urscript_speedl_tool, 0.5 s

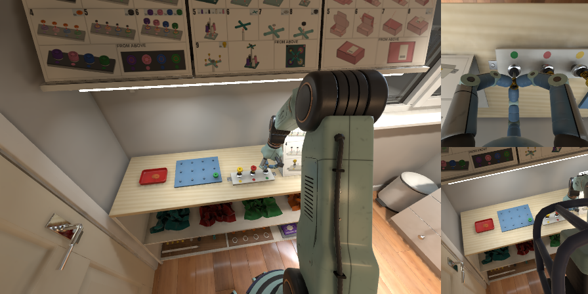R 234 598 516, -1 100 1, -93 -1 37, 10, tips 0 -13 132, 11 6 132, -12 5 132. Base. Head -25 42. Camera 666, 0 67 74, 100 0 0

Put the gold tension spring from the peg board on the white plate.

speedl(in_tool([0.001, -0.001, 0.039, 0.00, 0.00, 0.00]), a=5)
rq_move(255)
set_thumb([0.000, 0.000, 0.000])
set_index([0.000, 0.000, 0.000])
set_middle([0.002, 0.000, -0.001])
set_base([0.000, 0.000, 0.000])
set_head([0.00, 0.00])
